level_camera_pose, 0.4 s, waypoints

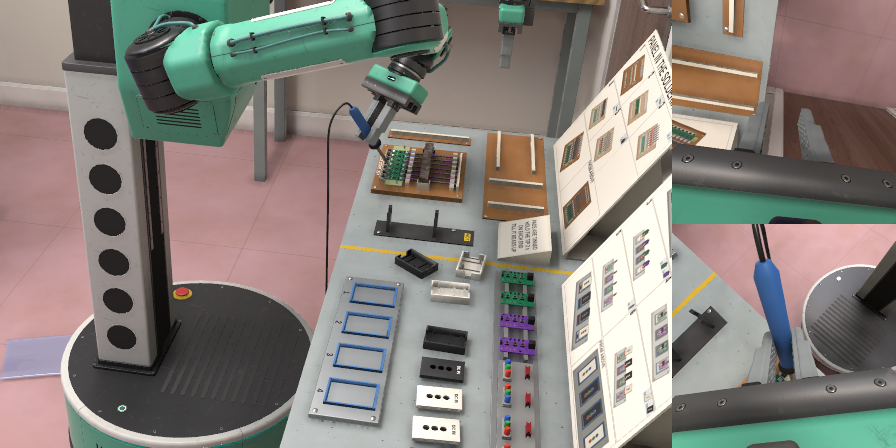R 82 734 1520, -49 76 -44, -67 -1 74, 16. L 369 688 1801, 0 100 0, 16 0 99, 32. Base. Camera 1621, 2 52 85, 100 -3 0
R520684630451576456433499574016 L592672700500600500516500599032 B500500500

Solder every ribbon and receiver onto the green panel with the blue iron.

R520683626451575456433499574008
